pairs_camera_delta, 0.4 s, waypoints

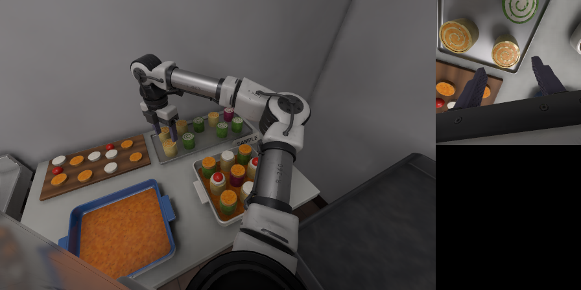R -183 -38 607, 0 71 70, 86 35 -36, 66. Base. Head 22 45. Camera 508, 0 -71 -71

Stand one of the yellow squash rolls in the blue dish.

position x=+1 y=+9 z=+16 rotation rx=+0.3 ry=+0.0 rz=+0.0 | base forward=+0 left=+0 turn_left=+0.0
